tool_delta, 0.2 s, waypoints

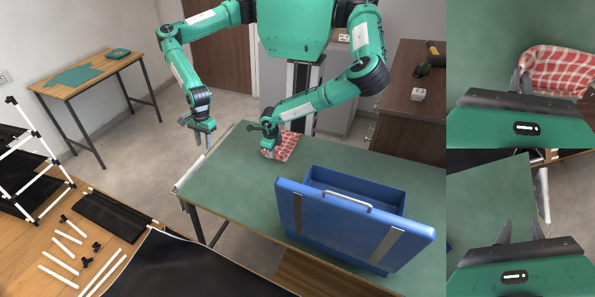R -161 698 850, -7 99 -12, -83 1 55, 39. L 125 830 899, 5 100 7, 51 -8 86, 5. Base. Camera 1610, -7 65 76, 99 11 0

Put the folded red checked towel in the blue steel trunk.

R500500500 L500507478500500499495 B500500500
